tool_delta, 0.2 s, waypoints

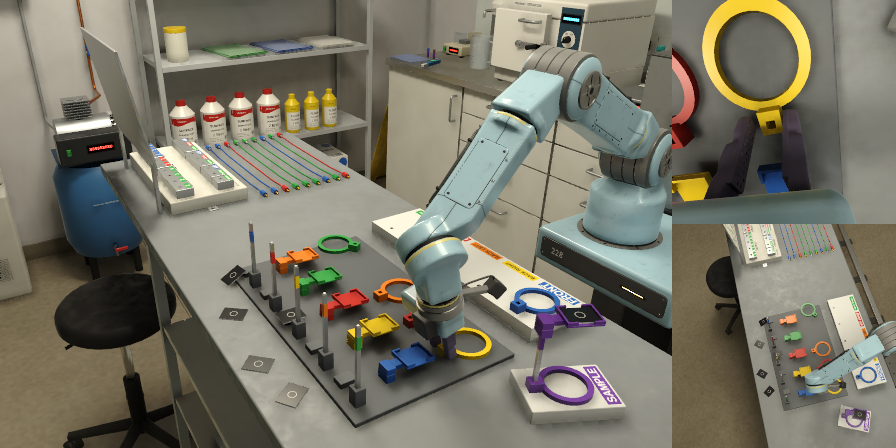R 169 586 748, 21 97 12, 50 0 -86, 26. Base. Camera 612, 0 44 90, 100 1 0

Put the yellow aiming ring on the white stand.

R500500500500500500475
